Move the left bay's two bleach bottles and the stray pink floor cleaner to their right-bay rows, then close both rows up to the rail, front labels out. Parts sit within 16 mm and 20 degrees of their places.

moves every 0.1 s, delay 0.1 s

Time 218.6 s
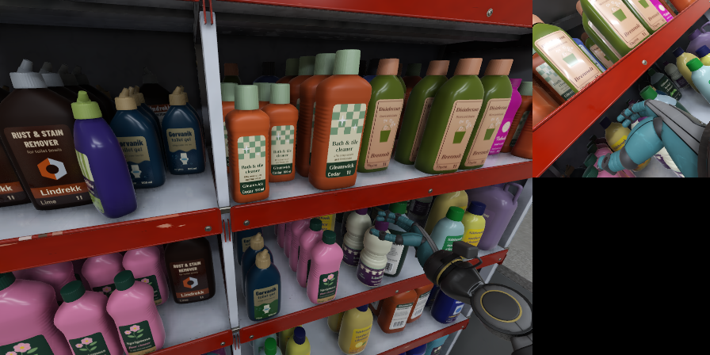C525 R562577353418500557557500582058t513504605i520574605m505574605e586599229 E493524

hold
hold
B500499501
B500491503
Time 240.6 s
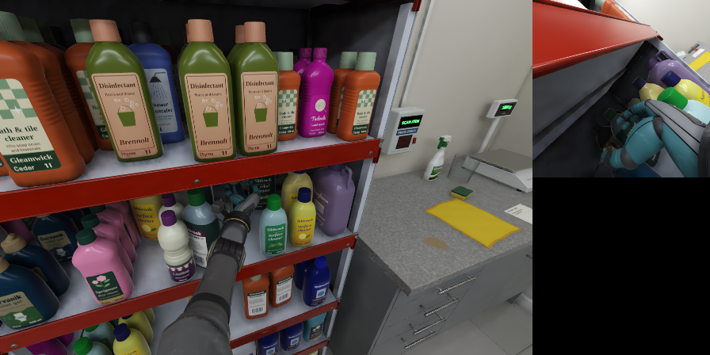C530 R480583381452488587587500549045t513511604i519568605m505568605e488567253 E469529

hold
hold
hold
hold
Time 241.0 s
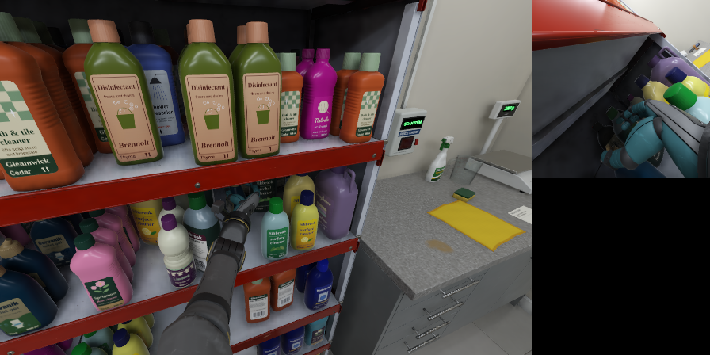C530 R480582381452488587587500549045t513511604i519568605m505568605e487567254 E469529

hold
hold
R503500505500501500500
R505501511501502500500
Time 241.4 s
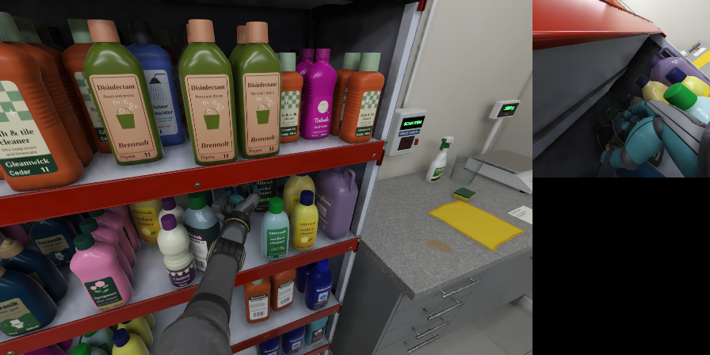C530 R481582381452488587587500549045t513511604i519568605m505568605e487567255 E469529

R510501521501504500500
R514501530502505500500
R519499539501507501500
R522496543501509501500t500497500i501503500m501502500
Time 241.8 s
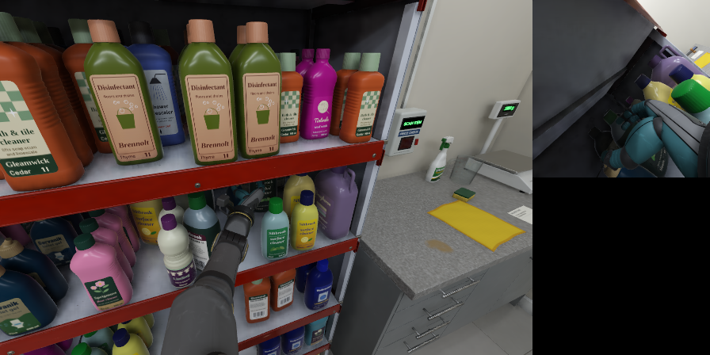C530 R485583391457486589590499543045t513511604i519568605m505568605e487564266 E469529

R523494544501509500500t500494500i501506500m501506500
R524494543501508500500
R523495540501507499500m500504500
R520497537501505499500
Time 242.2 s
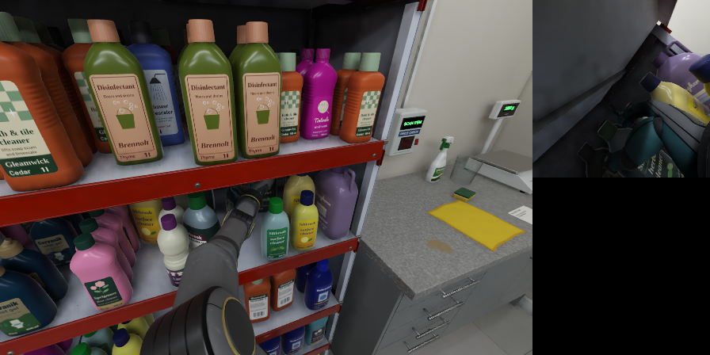C530 R494580407467484593594499533056t513505604i520574605m506574605e483567281 E469529

R514499528501503499500
R509500520
R505500510
hold
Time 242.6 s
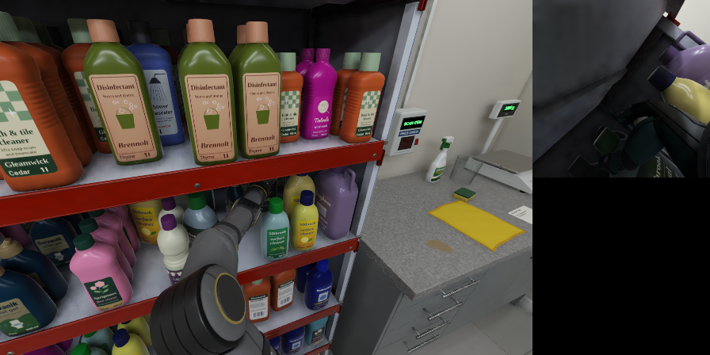C530 R498580415470484594595498530056t513505604i520574605m506574605e481570289 E469529

hold
hold
R500500505
R500500511501500499500
R500500520501499499500
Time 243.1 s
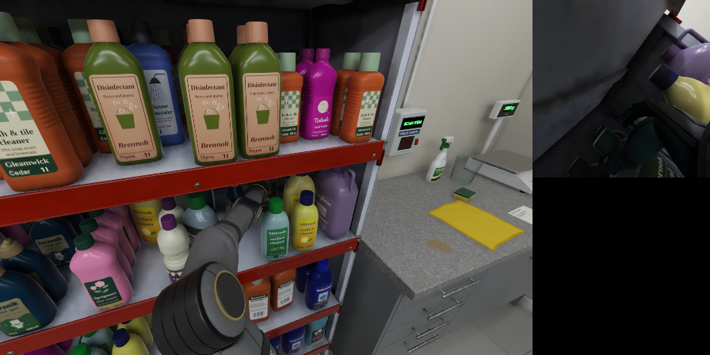C530 R498580417470483594595497530056t513505604i520574605m506574605e480571291 E469529

R499500526501498498500
R499500524
R498501518501499499500
hold
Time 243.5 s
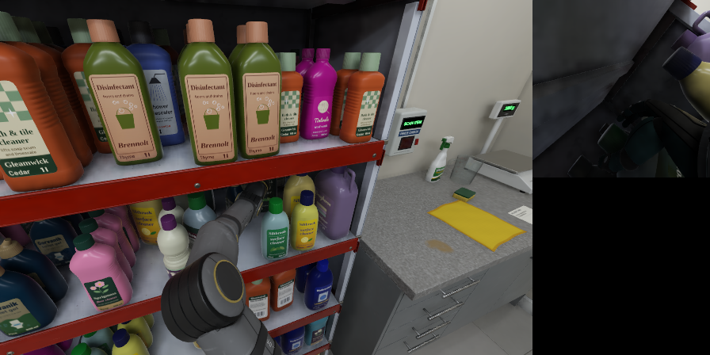C530 R498580425468483593595495532056t513505604i520574605m506574605e479575298 E469529

R499500504
hold
hold
hold
Rt500506500i500495500m500495500
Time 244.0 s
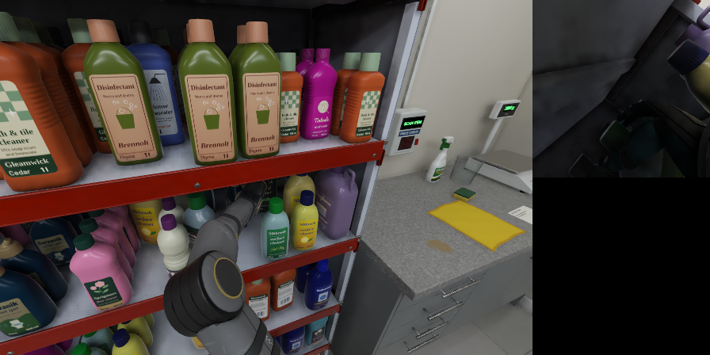C530 R497580426468482593595495532056t513505604i520574605m506574605e479575299 E469529

hold
Rt500506500i500495500m500495500
Rt500505500i500495500m500495500
Rt500504500i500495500m500495500
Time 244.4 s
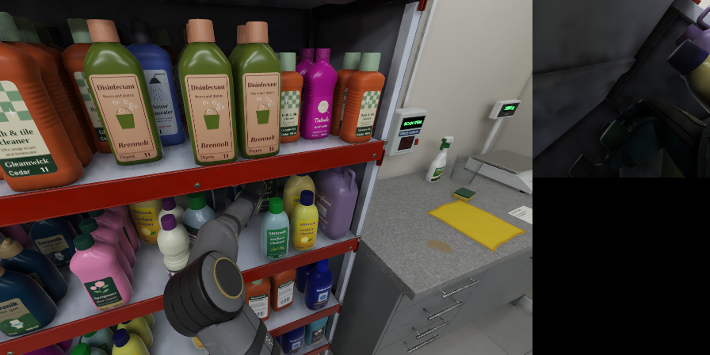C530 R497580426468482593595495532044t513511604i520568605m505568606e479575299 E469529

Rt500504500i500495500m500495500
Rt500504500i500495500m500495500
R501500500t500499500i500495500m500494500
Ri500495500m500497500
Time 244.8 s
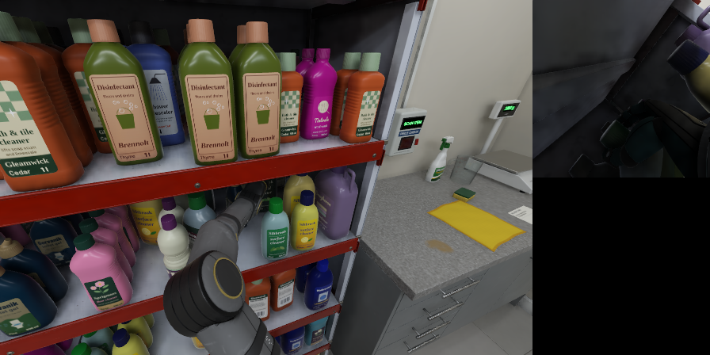C530 R497580426468482593595495532037t513513605i520563605m505563606e479575299 E469529

Rt500507499i499497499m500497498
Rt501522496i499493498m500492497
Rt503533490i498487496m499487495
R501496500t503534489i498485496m499485495
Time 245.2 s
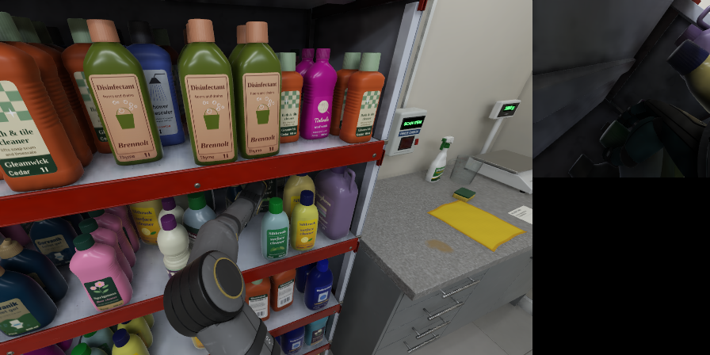C530 R497580426467482593595495532034t513515604i520561605m506562605e479575299 E469529

R501489500t503533488i498483495m499483494
R501487501
R500488501i499483496
R499493503500499500500e498503503
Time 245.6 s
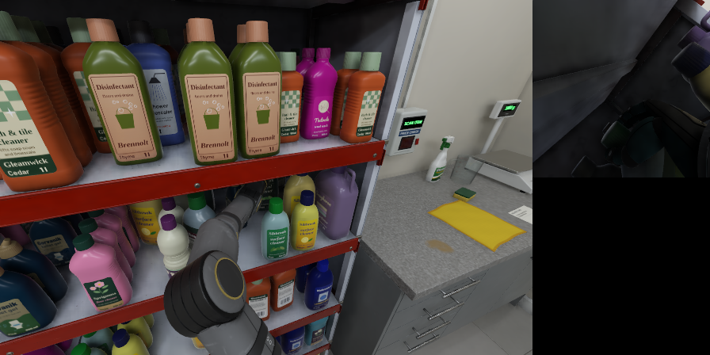C530 R497577426468483593595495532033t509516604i519560605m505562605e479575298 E469529

R496494506
R495495508
R495496509501499499500t509533488
R496497507
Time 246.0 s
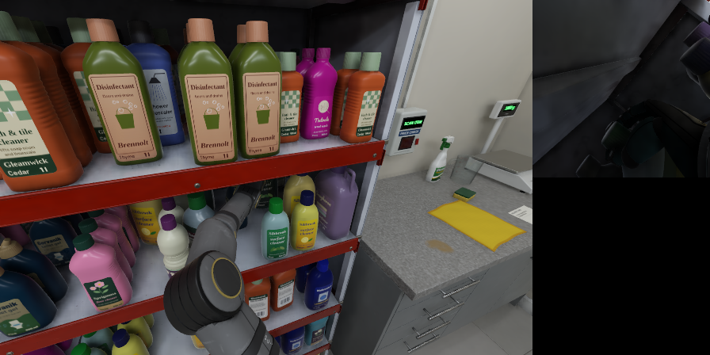C530 R495577429466483593594495533033t510516604i520560605m505562605e478577300 E469529

R498498505
R499501503
R500508501
R500511500
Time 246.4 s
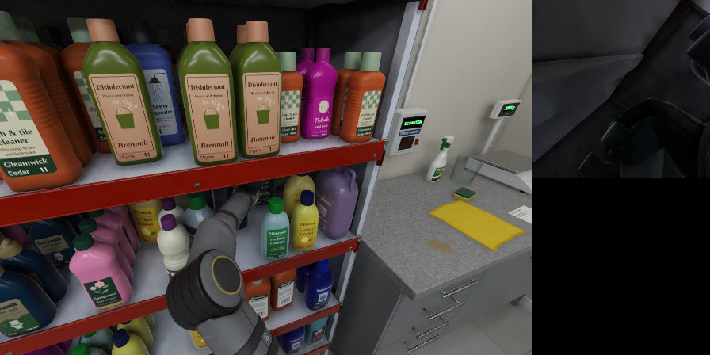C530 R494578431466483592594495534032t513516604i519560605m505561605e478578302 E469529

hold
hold
R499503500
hold
Rt502532488
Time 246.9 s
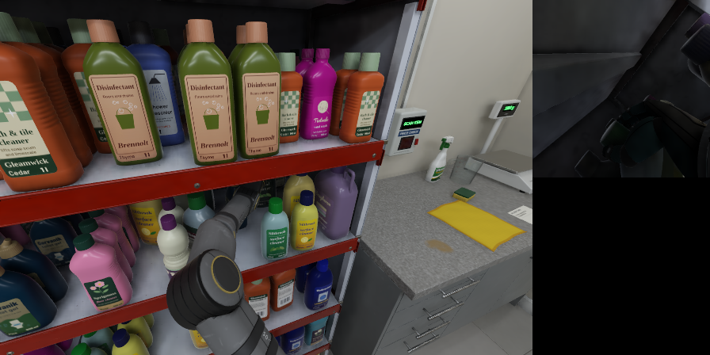C530 R495579431466482592594494533031t515517604i520560605m505561605e477579303 E469529

R501503501
R504503503
R506505504t500517496i499492498m500491497
Rt499500500i500499500m500499500
Rt499499500i500501500m500501500
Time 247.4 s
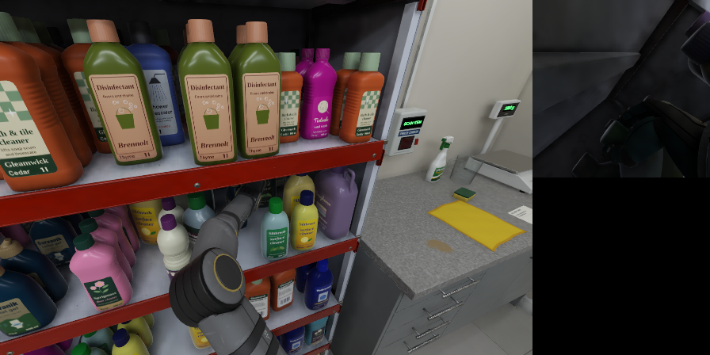C530 R496580431466482592594494533033t516516604i520561605m506562605e478579304 E469529

Rt499499500i500501500m500501500
Rt499499500i500501500m500502500
Rt499498500i500501500m500502500
Rt499492500i499507500m499508500
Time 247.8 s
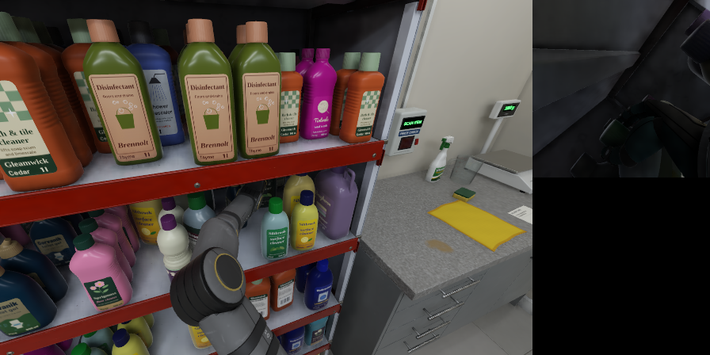C530 R496580431466482592594494534039t515514604i521565606m506566606e478579304 E469529

Rt498490500i499512499m499512499
Ri499512499m499512499
Rm500506499
Rt499499500i500501500m500499500
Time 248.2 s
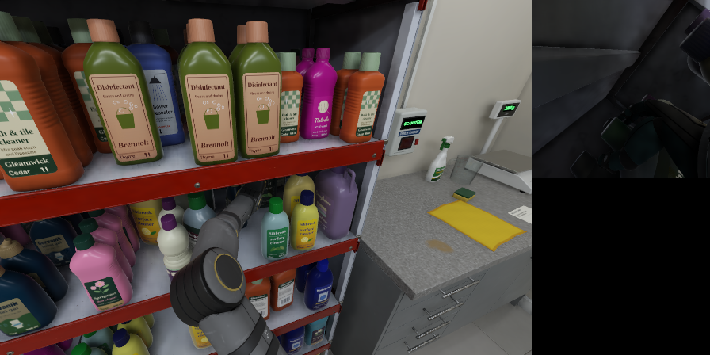C530 R496580431466483592594494534061t514505604i520578605m505578605e478579304 E469529

Ri500497500m501496500
R502500498
R504500496499501501500i500497500
R507499491499503501500
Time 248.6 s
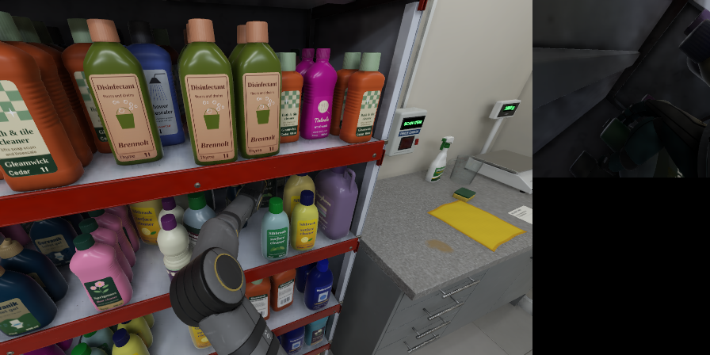C530 R497581431466483593594495533058t513504604i520575605m506575605e478578303 E469529

R510498487498505501500
R515498483498508501500
R519497480497512501500
R522497483496516501500
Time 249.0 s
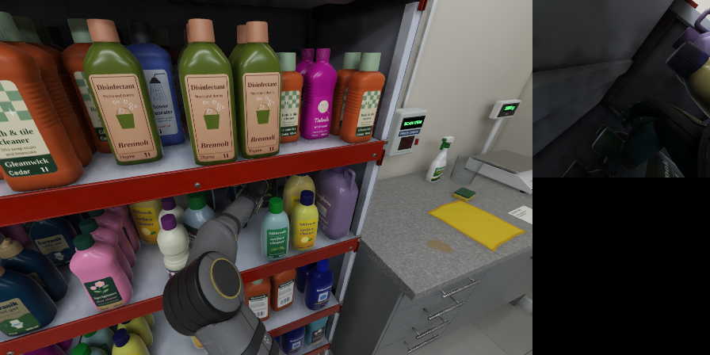C530 R502580425475485596597497525057t513504604i520574605m506574605e477576298 E469529

R523497491495518501500
R524499501494519501500t500505500i500494500m500495500
R525502509494520501500
R527505513493520501500t500505500m500495500
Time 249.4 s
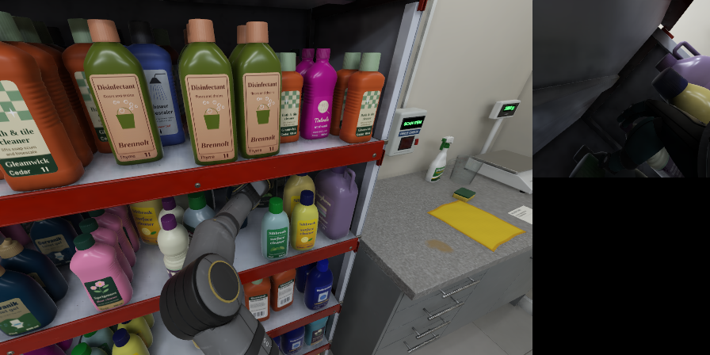C530 R511580424499491600600499501050t513508605i520570605m506571605e479576300 E469529

R529507515493520501500t500504500m500498500
R529507514494519502500t500513499i500494500m499494499
R527508513495518502500t500503500i500498500m500499500
R522508510496515501500t500498500i500501500
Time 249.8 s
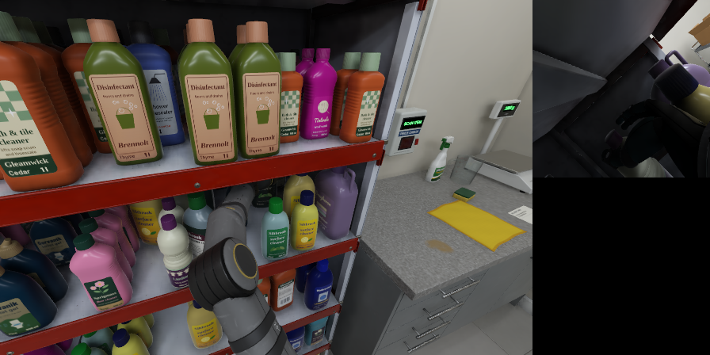C530 R522582429523499597597500477037t513516604i520565605m505566604e485580311 E469529

R515507507497511501500m500502501
R508504504
R503501502500503500500
hold
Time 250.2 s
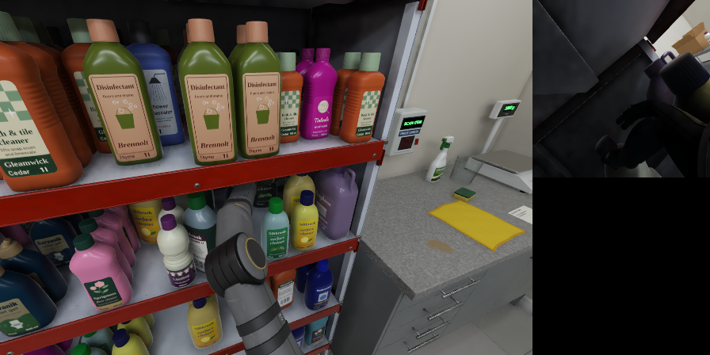C530 R526584431533502594594500467045t513511604i520568605m505568605e487584317 E469529

R501500500
hold
hold
R502499502500498500500
R505499506500496500500
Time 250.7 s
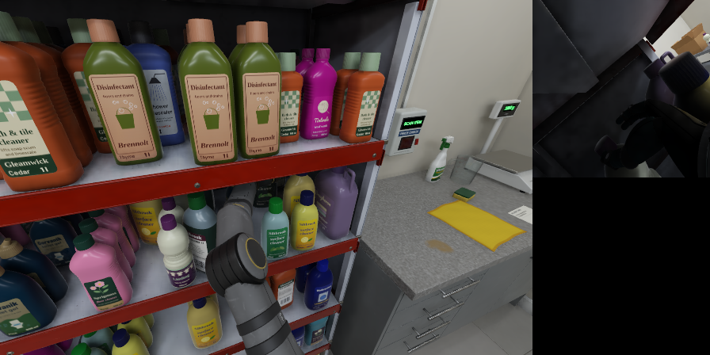C530 R527585431533501594594500467045t513511604i520568605m505568605e487584317 E469529

R508502514501494498500
R508505521503493497500
R506506521503494497500
R504505516502497497500
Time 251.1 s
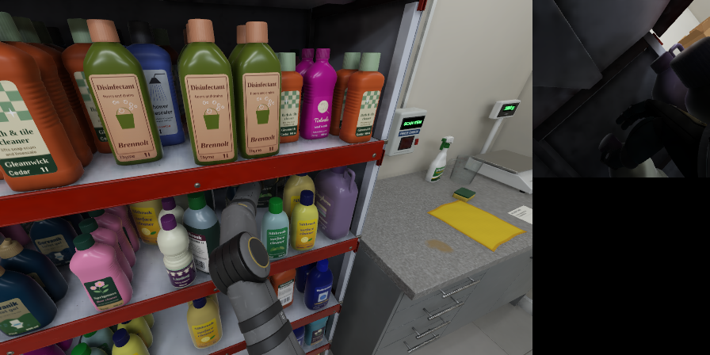C530 R529585436527499596596498473045t513511604i520568605m505568605e489587321 E469529

hold
R501501503501499499500
hold
hold
